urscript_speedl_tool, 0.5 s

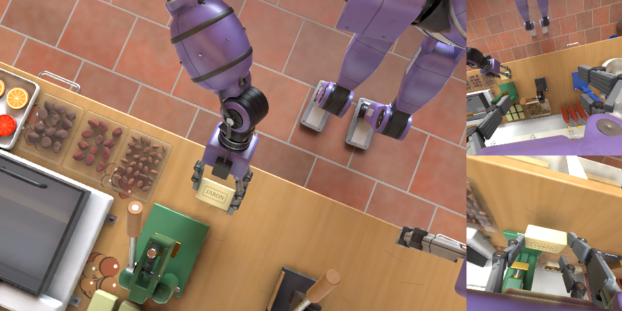R -34 1049 34, -23 79 -57, 92 -1 -38, 79. L 275 598 -66, 0 100 0, 92 0 -38, 128. Camera 1124, 0 99 10, 100 0 0

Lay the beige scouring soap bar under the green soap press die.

speedl(in_tool([-0.055, -0.095, 0.046, 0.00, 0.00, 0.00]), a=5) # right
rq_move(117) # right
speedl(in_tool([0.000, 0.000, 0.000, 0.00, 0.00, 0.00]), a=5) # left
rq_move(0) # left
